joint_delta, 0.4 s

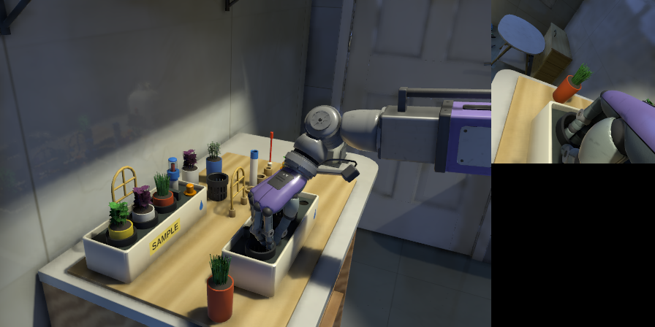R joints -14 83 68 38 -67 -74, 596 251 84, 3 5 -100, 23 97 5, 3, tips 14 38 121, 23 57 122, 7 56 123, -8 29 64, -17 31 56. Torso joints 645. Camera 230 766 519, 59 -70 -41, -75 -66 3

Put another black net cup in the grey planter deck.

R500500501500500500503t500498500i500501500m500502500r500500500l501500500
